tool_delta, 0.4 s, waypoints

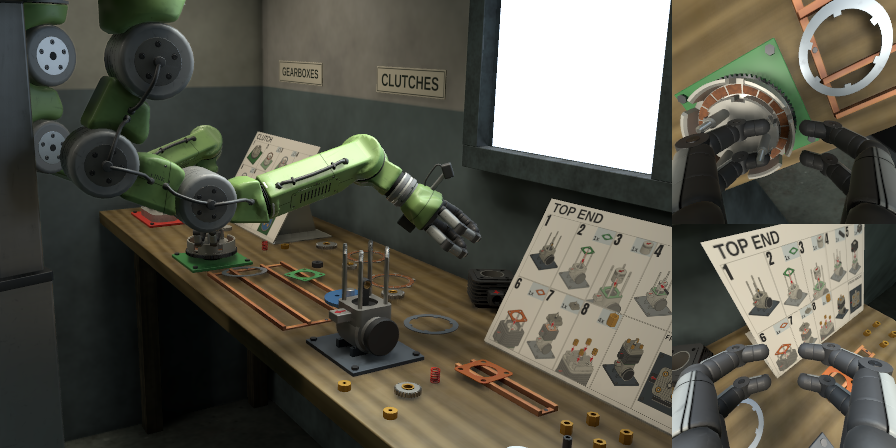R 253 351 1323, 80 59 -9, -12 0 -99, 28, tips 18 -22 130, 18 22 131, -18 22 131, -18 -22 130. L -312 492 1822, 0 100 0, 5 0 -100, 28, tips 18 22 131, 18 -22 131, -18 -22 130, -18 25 130. Base. Camera 548, 0 23 97, 100 -1 0

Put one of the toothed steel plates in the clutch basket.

R500499500500500500499t500500500i500500499m500500499r500501500 L499498490499500500501t500501500i500500500m500494502r500498500 B500500500
